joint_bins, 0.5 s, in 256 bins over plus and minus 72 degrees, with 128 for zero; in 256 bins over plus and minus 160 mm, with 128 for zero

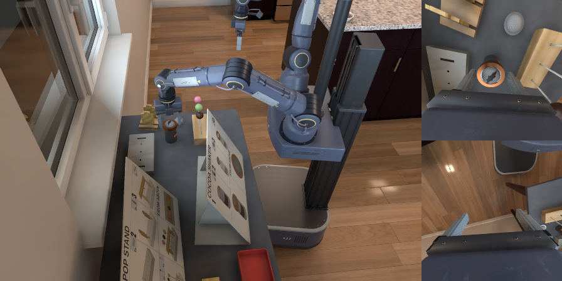R joints -14 -4 -12 108 -21 78 6, 340 -288 267, 0 0 -100, 0 100 0, 110. L joints -2 55 9 59 -29 71 -53, 619 163 100, 0 0 -100, -95 -31 0, 72. Torso joints 491. Base. Camera 344 1258 1058, 6 -72 -69, -100 -9 0

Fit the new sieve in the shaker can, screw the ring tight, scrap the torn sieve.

128 128 128 128 128 128 128 255 128 128 128 128 128 128 128 74 128 128 128 128
